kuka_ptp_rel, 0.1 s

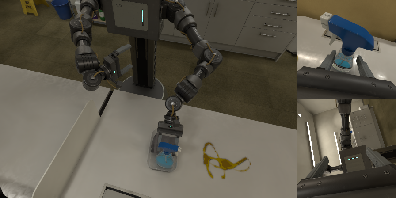R joints 94 -13 -101 29 -26 113 -29, 500 120 1140, -88 47 -1, 0 -3 -100, 110. L joints 73 42 -73 73 -35 -34 -82, 798 383 915, 81 6 -58, 7 -100 -1, 61. Torso joints 678. Camera 1098 380 1694, -57 -16 -81, -27 96 0

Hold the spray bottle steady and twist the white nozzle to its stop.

R: PTP_REL {A1 -0.06, A2 -0.08, A3 -0.05, A4 -0.27, A5 0.15, A6 0.18, A7 0.12}
L: PTP_REL {A1 0.34, A2 2.07, A3 1.17, A4 5.33, A5 -3.72, A6 -2.20, A7 3.56}
L: GRIP(100.6)
